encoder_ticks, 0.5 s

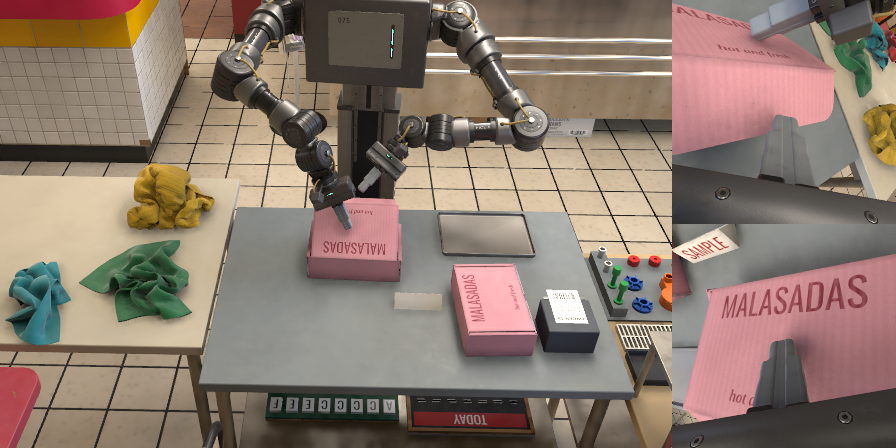R joints 89 12 -110 82 -43 3 -24, 593 5 919, 13 43 -89, 14 -90 -41, 0. L joints 57 38 -94 130 -8 -54 -73, 460 33 947, 59 -60 -54, -40 -80 45, 0. Torso joints 781. Camera 2071 164 2092, -78 -10 -62, -13 99 0
3066,2185,797,2980,1556,2084,1770,0,2701,2476,982,3525,1959,1428,1215,0,781

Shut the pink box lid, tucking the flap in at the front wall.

3063,2185,796,2979,1557,2082,1769,0,2658,2486,988,3463,2008,1502,1148,0,781
